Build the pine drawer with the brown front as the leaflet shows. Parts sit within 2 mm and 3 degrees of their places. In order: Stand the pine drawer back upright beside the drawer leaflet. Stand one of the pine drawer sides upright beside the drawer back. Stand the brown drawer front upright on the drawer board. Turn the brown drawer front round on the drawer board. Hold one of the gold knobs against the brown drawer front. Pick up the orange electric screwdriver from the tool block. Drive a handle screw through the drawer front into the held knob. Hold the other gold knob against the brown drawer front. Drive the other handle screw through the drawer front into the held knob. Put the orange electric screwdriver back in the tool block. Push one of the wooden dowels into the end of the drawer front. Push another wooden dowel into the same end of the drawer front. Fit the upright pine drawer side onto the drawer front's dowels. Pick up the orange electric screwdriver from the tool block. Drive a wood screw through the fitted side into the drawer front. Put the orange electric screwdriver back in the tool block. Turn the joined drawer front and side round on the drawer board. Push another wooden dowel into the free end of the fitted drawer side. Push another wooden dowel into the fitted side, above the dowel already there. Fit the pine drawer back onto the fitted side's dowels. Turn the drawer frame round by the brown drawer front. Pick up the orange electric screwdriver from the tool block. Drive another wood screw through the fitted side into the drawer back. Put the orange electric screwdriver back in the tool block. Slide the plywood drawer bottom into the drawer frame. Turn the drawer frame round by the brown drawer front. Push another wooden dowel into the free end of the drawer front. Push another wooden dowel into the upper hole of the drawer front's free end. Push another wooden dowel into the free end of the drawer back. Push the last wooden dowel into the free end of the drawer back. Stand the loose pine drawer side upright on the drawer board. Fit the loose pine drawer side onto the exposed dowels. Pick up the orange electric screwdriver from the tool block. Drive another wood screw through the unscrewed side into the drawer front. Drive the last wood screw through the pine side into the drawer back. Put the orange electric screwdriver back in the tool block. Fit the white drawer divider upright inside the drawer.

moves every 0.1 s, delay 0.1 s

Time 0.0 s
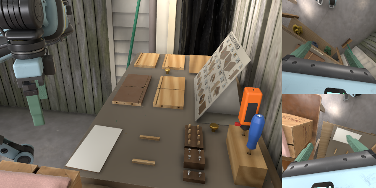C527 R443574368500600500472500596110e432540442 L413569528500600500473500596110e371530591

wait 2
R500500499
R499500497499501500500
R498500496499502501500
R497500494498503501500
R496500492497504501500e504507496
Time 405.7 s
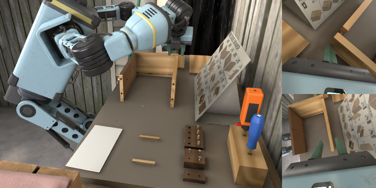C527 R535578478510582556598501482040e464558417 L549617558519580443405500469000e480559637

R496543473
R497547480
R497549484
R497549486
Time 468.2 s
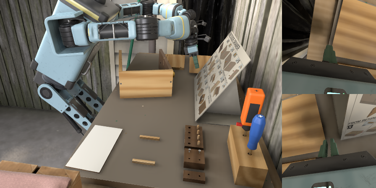C527 R577621554529595494481500402003e507558504 L594621642529595494480500402000e513560685

hold
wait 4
R501500499 L500500499
hold
L500500499
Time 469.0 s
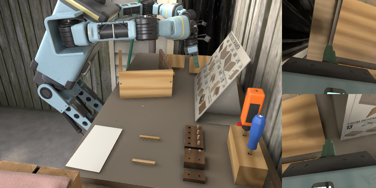C527 R578621554529595495481500402000e507558504 L594621642529595494480500402000e513560685

hold
hold
R499511502e501502503 L500511500500500501500
R499521503500500501500 L500521500
R500523503 L500524500
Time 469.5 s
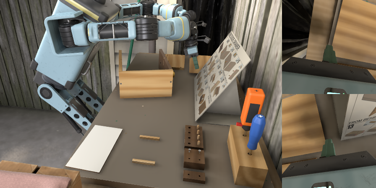C527 R577624554529596495481500402000e507558504 L594624641529596494480500402000e513561685

R500518502 L501518500
R499514502 L500514500
R500511501 L500510500
R501506502 L499506498
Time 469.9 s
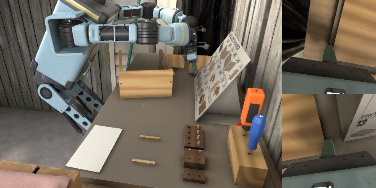C527 R577632555528596495481500402000e507562506 L594631641528596494480500402000e514565684

R501502504 L499502496
R501500505 L499500495501501500500
R501500505 L499500495
R501500506 L499500493
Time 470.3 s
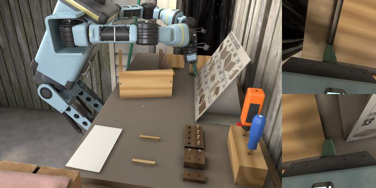C527 R578633556528596494480500402000e508564508 L594632640529596495480501402000e514566683

R501500508501500500500 L499500491
hold
hold
L499495491498501503500
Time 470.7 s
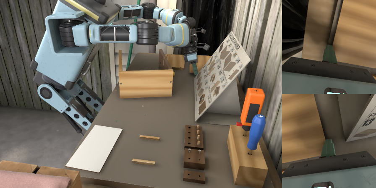C527 R578633556528596493479499402000e508564509 L594632640529596497481502402000e514566683

L497491492499501505500
L489490494499501505500
R499499509 L481494498e495492510
L476497500498501502500
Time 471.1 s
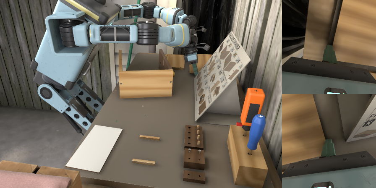C527 R578633556528596493479498402000e508564509 L591630641524597498481502402000e514564682

L474498502
L474499502
L477500502
L484503501498501499500
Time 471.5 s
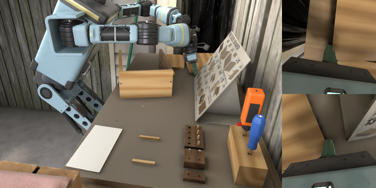C527 R578633557528596493480499402000e508564509 L581629643523597497481501402000e509562691

L492505499498501498500
L497505498499501498500
L499503498
hold
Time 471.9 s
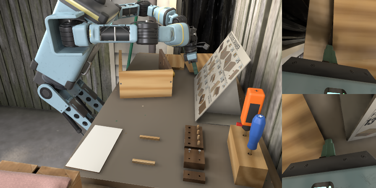C527 R578632557529596494480500402000e508564509 L578630644526596496480501402000e506563695

hold
R499498503501500503500
R498493504502499505500
R490492506502499505500
R481494508e499491493
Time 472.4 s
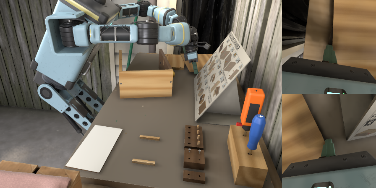C527 R578631557525597495480500402000e508564510 L578631644526597496480501402000e506563695

R476497511501500501500e499490492
R475498512
R475499513
R477500513
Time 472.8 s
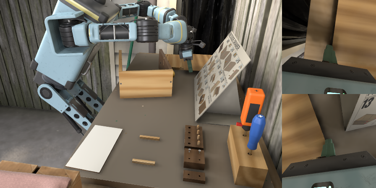C527 R569630559523597494480499402000e507560506 L578631645526597497481502402000e506563695

R484502512502499498500
R492504510502499497500
hold
hold
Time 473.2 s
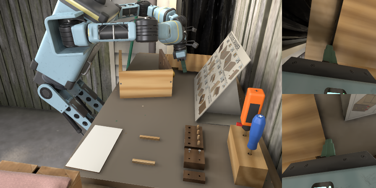C527 R563631561524597494480499402000e507560504 L578631645526597497481502402000e506563695

hold
L500499497
L502499502
L510499502
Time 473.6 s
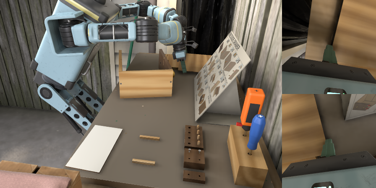C527 R562631562525597494480499402000e507560504 L578631646526597497480502402000e506563695

L520498500
R500500502 L527498496
L531499493e518500475
L532500492e518500472
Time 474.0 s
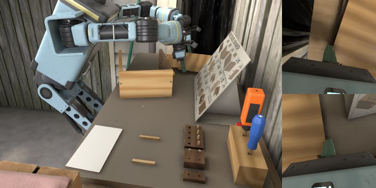C527 R562631563525597495480500402000e507560504 L587631646525597495480501402000e509564691

L530499493
L519500496
L507500499
hold
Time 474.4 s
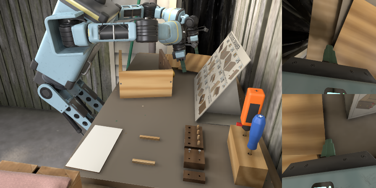C527 R562631563525597496481501402000e507560504 L597631644525597495480500402000e515565681

hold
R499500495
R500499489
R508499487
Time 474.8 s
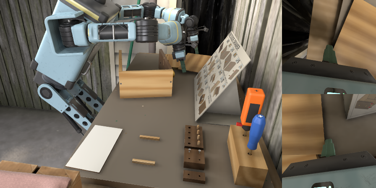C527 R562631562525597496481501402000e507560503 L597631644525597495480500402000e515565681

R517499489
R525500492
R530500494e504504517
R532500494
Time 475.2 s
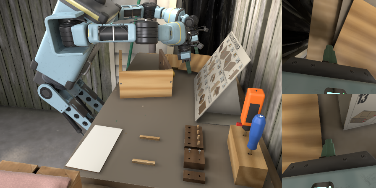C527 R570631557525597496481501402000e507561503 L597631644525597495480501402000e515565681

R530499495
R518500497
hold
hold
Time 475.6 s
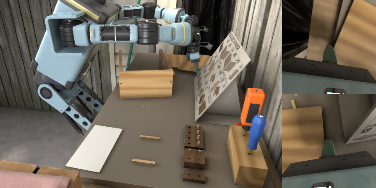C527 R580631556525597496481501402000e508564510 L597631644525597495480500402000e515565681

hold
L505499501
L510498502500499500500
L515498499499499499500
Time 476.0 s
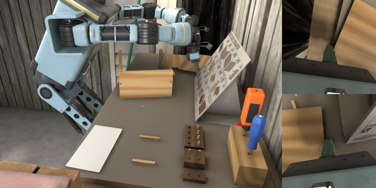C527 R580631556525597496481501402000e508564510 L598630644525597495480500402000e516565680

L519499496499499498500
L521500493500499498500
L520500493500498498500
L512501496
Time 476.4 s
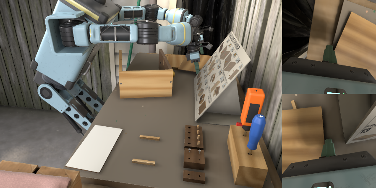C527 R580631555525597496481501402000e508564510 L606630642527596495482500402000e519567672

hold
hold
L500499500
R500500500500501500500
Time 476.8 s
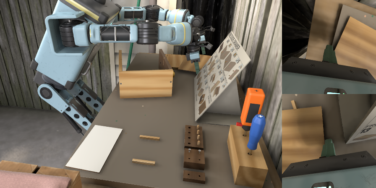C527 R580631556525597496481501402000e508564510 L608630642528596495483500402000e520568668

R499500499499504499500
R497500498499508498500
R496499498499510498500
R497499498499510498500
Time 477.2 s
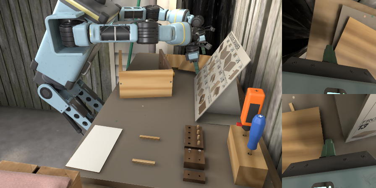C527 R579631555526596493473500404000e508563510 L608630642528596495483500402000e520568668

R498499499500506499500
R499500500500502500500
hold
hold
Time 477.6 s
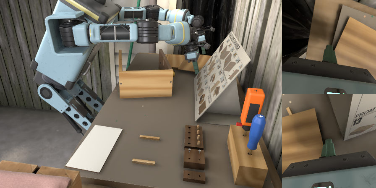C527 R579630555527596490466500406000e508562510 L608630641528596495483500402000e520568668

L500503497
L499505494
L498504493
L498501495
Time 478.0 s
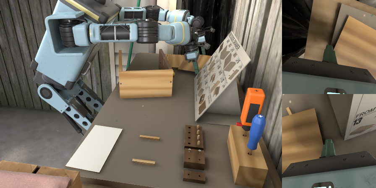C527 R579630555527596490466500406000e508562510 L608631640528596495483500402000e521568668

L498500496
L498500495
L498500495
L499500495
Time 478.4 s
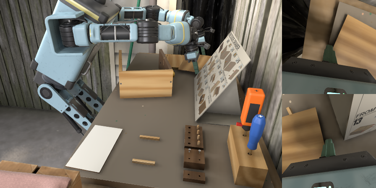C527 R579630555527596490466500406000e508562510 L607631638528596495483500402000e521568668

L499500497
hold
L500500500
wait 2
R501502503
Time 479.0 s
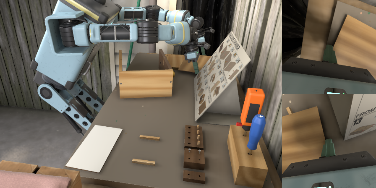C527 R579630555527596490466500406000e508563510 L607631637528596495483500402000e521568668

R502504506
R502504507
R502503508
R502503509
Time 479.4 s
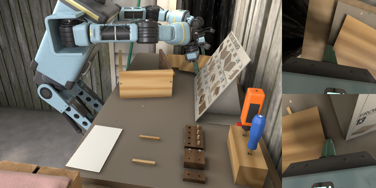C527 R579631555527596489465499406000e508563512 L607631637529596495483500401000e521568668

R502503510
R501502510
R501502511
hold
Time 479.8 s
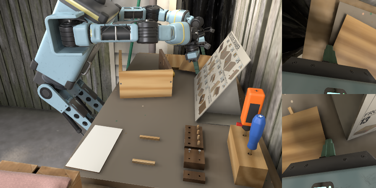C527 R580631557527596488465498406000e508564514 L607631638529596496483501401000e521568668

hold
hold
L498496492
L496492493
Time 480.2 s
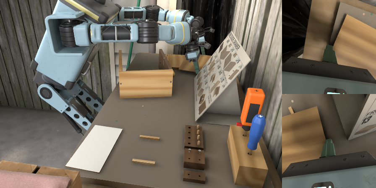C527 R580631557526596488465498406000e508564515 L607631639529596497483502401000e521568668

L491492495498502500500e496492512
R500501508 L486496496e493491517
L484497497498501499500
L484497497
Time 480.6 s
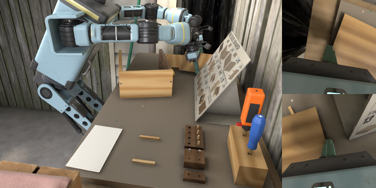C527 R580632557526596488465498406000e508564515 L604629640529595497483502402000e519565673

L484497498
L484495499498502500500
L484489499498502499500
L485485499
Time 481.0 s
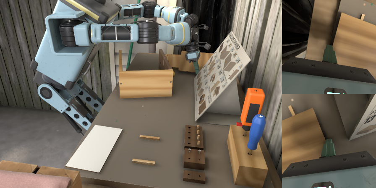C527 R580632558526596489465498406000e508564516 L597627642531595496482502402000e515563681

L490489497
hold
hold
hold
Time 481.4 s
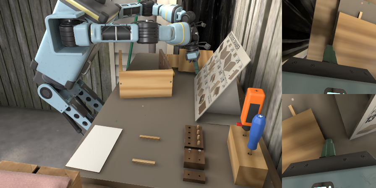C527 R580632558526596489465499406000e508564516 L594623643531595495482501402000e512561686

hold
R500494505
R500491505501499499500
R500491505501497499500
R499494506502495499500
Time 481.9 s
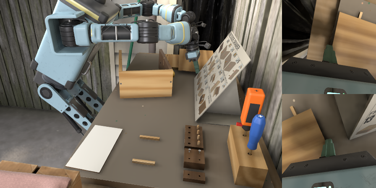C527 R580631558527596489466498406000e508564515 L594623643531595496482501402000e512561686

R499495507502494499500
R499496507501494499500
R499495508501494499500
R499494508502494498500
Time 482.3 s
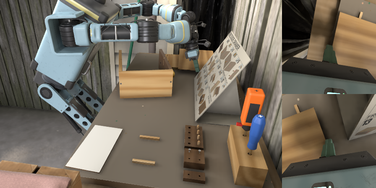C527 R580629558528595490472499404000e508563514 L594623643531595496482501402000e512561686

R499488508502494498500
R499484508501494499500e499490498
R499488509e499491501
R500495509502498499500e500496502
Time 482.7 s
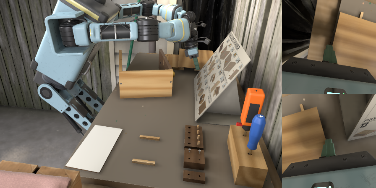C527 R580625559530595492479498402000e508560512 L594623643531595496482502402000e512561686

hold
hold
R499498508
R498496507 L497496491
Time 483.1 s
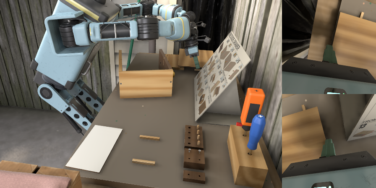C527 R580624559531595492480498402000e508559512 L594624643531595496482502402000e512561686

R495483504502497499500 L490484488498500500500
R491469501502496499500 L482470486498499500500
R488462499503495500500 L478462484498499500500e493481509
R487463498503495500500 L477462484498498500500e492480507
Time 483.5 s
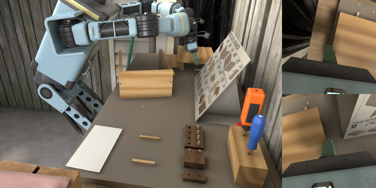C527 R577616557531595493483498402000e507555508 L590616642532595497485502401000e511559688

R488463498502496500500 L478463484498498500500e493483506
R488463499502496500500 L478464484498498501500e493484505
R488462499502495500500 L477463485498498500500e494482503
R488462499502495500500 L477462485498498500500
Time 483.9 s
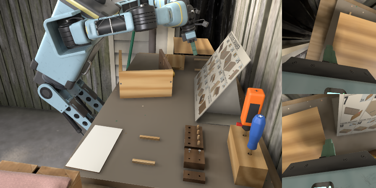C527 R573601553531595495488498401000e504547500 L581600638532595499490502401000e508551691

R488463498502496500500 L477463484498499500500
R489465499503496500500e490480489 L479465485498499500500
R492477502e494487494 L486478488
R496490506502498500500
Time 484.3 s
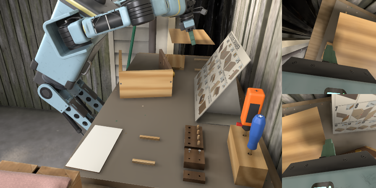C527 R568587550531595496492499400000e501539495 L572586635532595501495502400000e505544692

R499499507502498500500 L499498493
hold
R499498507
hold
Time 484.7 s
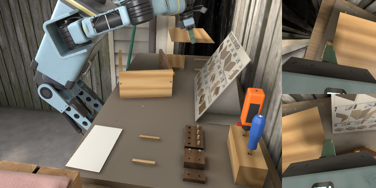C527 R568586549531595497493499400000e500538494 L572585635532595501495502400000e504543692

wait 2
B499499500
B493497503
B481493508
B467488514
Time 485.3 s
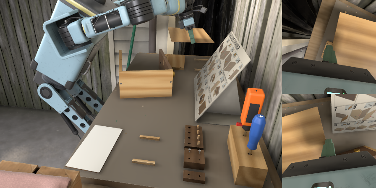C527 R568586550531595497493499400000e499538494 L571586635532595501495502400000e503543692

B456483518
B448479521
B443478523
B443478524
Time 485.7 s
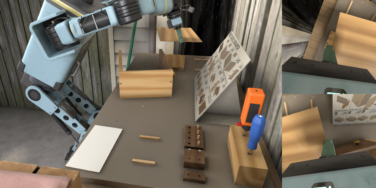C527 R551586553531595498498499400000e486538494 L550585638532595502500502400000e480543692

B447479522
B454482519
R500500507 B464486515
B476491511
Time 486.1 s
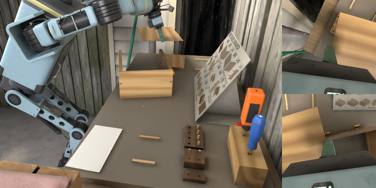C527 R528586555532595500505499400000e467538493 L521585641532595504506502400000e448543690

B490496505
L503501494
hold
hold
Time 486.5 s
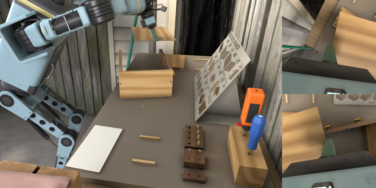C527 R522586556532595501507499400000e462538492 L514585641532595505508502400000e439543689

hold
hold
hold
hold
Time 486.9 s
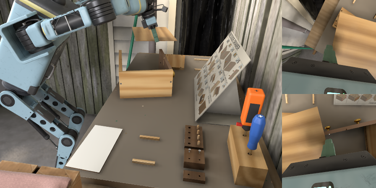C527 R522586556531595501507499400000e463538492 L515585641532595505508502400000e440543689

hold
hold
R485505521 L487505507
R472511534 L475512520
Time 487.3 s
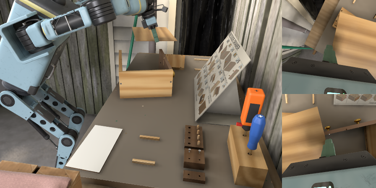C527 R522586556531595501507499400000e463538492 L515585641532595505508502400000e440543689

R466515542 L469515528
R467516541 L469517527
R470523536e503504519 L472523523
R474530532e503507518 L477530518
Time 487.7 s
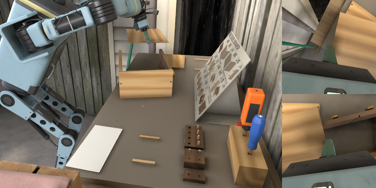C527 R511592569531595501507498400000e464539498 L503592654532595505508502400000e427549700

R480537526 L483537513
R485543520 L488543507
R490545515 L493545501498501500500e491511505
R493545511 L496546498
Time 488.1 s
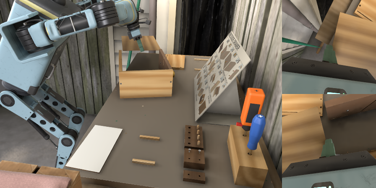C527 R503607577531595500507498400000e466544504 L495607662532595505508502400000e417557707

R495541507 L498542493
R496536503e503517500 L498537490e503507500
R498527499 L500527485e509506496
R499518496 L501518483
